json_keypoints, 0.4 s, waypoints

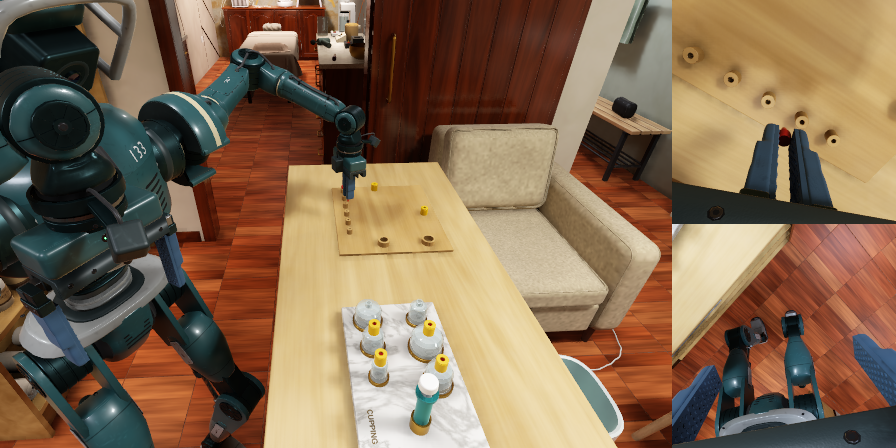R 341 -142 330, 0 0 -100, 0 -100 0, 110. L 251 552 96, 0 1 -100, 79 -62 -1, 10. Base. Camera 667 -290 637, -39 72 -57, 88 48 0
{"right": {"points": [341.2, -142.1, 450.5, 341.4, -76.9, 330.6, 341.2, -206.9, 330.3]}, "left": {"points": [251.2, 551.2, 215.8, 262.8, 542.5, 95.7, 238.8, 561.3, 95.9]}, "base": [0.0, 0.0, 0.000]}

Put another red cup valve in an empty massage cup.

{"right": {"points": [341.2, -142.1, 450.7, 341.4, -76.7, 330.8, 341.2, -206.7, 330.5]}, "left": {"points": [329.4, 430.1, 235.0, 339.5, 421.5, 115.0, 319.0, 439.9, 115.1]}, "base": [-0.1, 0.1, 0.000]}
